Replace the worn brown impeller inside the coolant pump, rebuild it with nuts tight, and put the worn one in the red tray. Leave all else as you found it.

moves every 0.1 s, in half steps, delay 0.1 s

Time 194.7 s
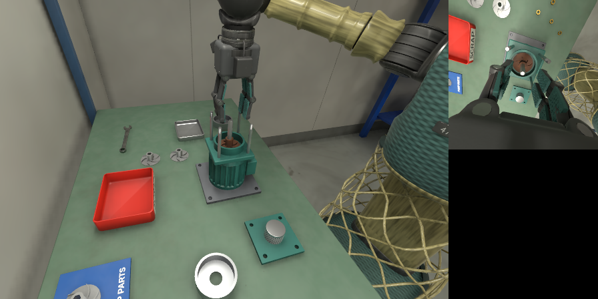C538 R509563360500600501595500530042e530509478

R502536500
R500538500
R500536500
R500536498
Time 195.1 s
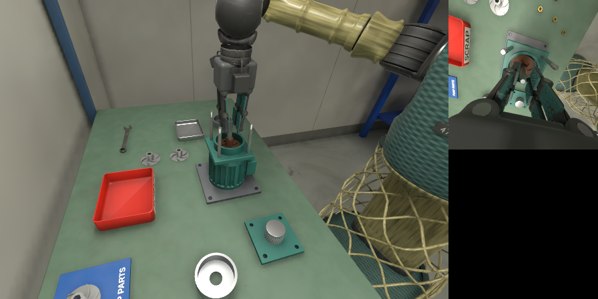C538 R508571360500600501595500530022e530513478

R500536498
R500534500
R502528500
R500516500
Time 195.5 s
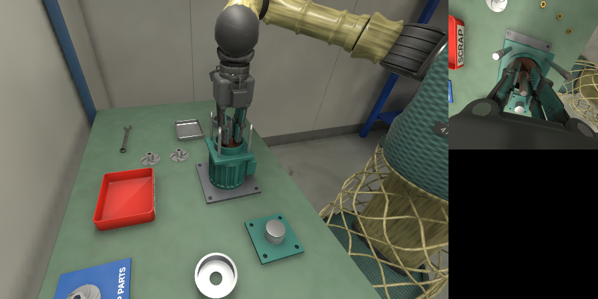C538 R508579360500600501595500530022e529515478

hold
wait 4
R500498500
hold
hold
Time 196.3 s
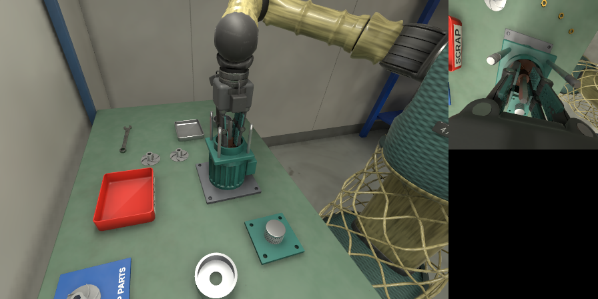C538 R508580360500600501595500530022e529515478

R502498500
hold
R500500500500500500478
R500500500
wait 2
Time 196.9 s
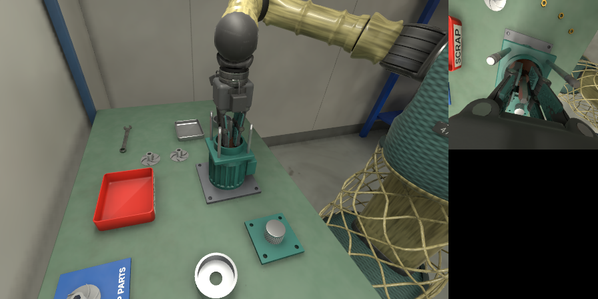C538 R508580360500600501595500530015e529515479

hold
hold
R500496500500490500500e500506504
R500492500500482502500e500506502
R500480500500486502500
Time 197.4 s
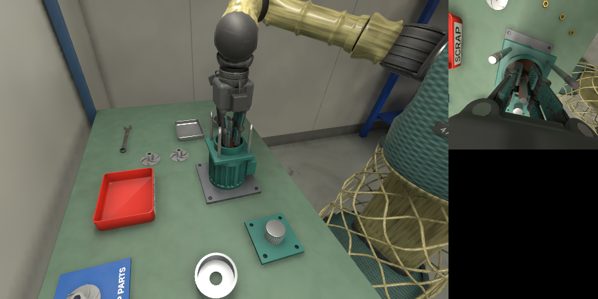C538 R508579360500600500593500537015e529516479

R500460500
R500430500500500500500
R500408500e506468499
R500402500e506468499
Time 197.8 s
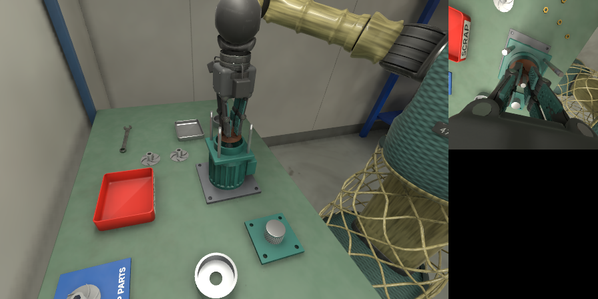C538 R508566360500600500592500538015e530511479

R498412498e503468494
R479430492e497474484
R456452484502502500500e490480473
R425474470500504500500e480488458
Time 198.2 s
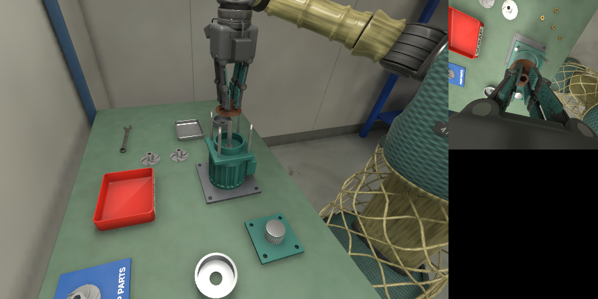C538 R504551359500600500593500538015e530506476

R400490462e473494442
R390504457500502502500e471496436
R386514457500504502500e470500432
R388522457e470506428
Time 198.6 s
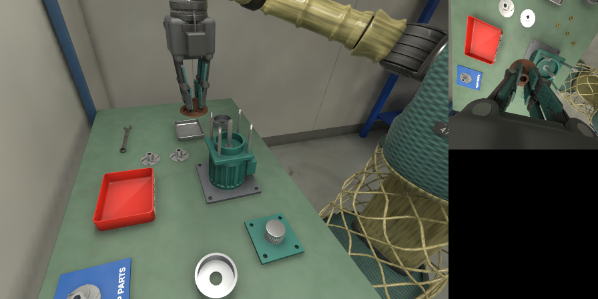C538 R481551350501600501593499536015e524505462

R392532459500502502500e472512430
R400544462500502504500e474518434
R411554465498504504500e477522438
R423566470e479528446
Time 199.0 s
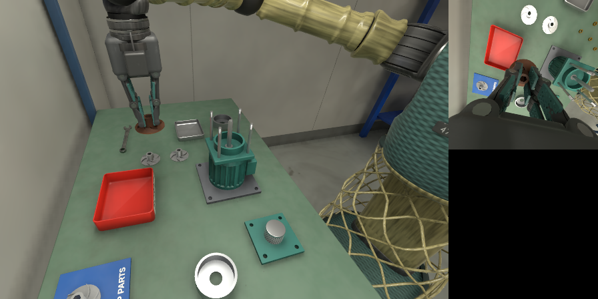C538 R459560342501600501594499534015e518508447

R434576475500504502500e482534451
R446590478e485540459
R458600483500502502500e487546469
R471604488e490544477
